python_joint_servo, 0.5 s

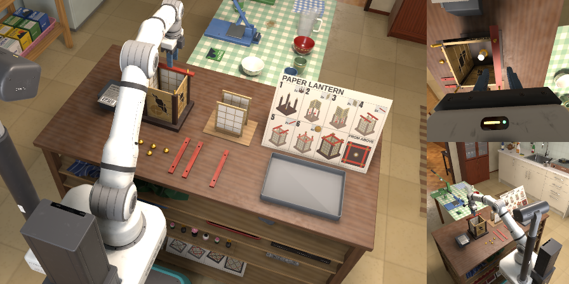R joints -8 44 62 0 74 99, 726 88 231, 0 0 -100, 100 -2 0, 40. Torso joints 490. Base. Camera -476 -407 1282, 63 16 -76, 31 -95 6
arm.servo_j([-0.131, 0.772, 1.079, 0.002, 1.293, 1.720])
arm.gripper.move(0.040)
torso.move(0.490)
base.move(0.000, 0.000, 0.000)

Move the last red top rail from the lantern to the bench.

arm.servo_j([-0.130, 0.792, 1.129, 0.002, 1.222, 1.727])
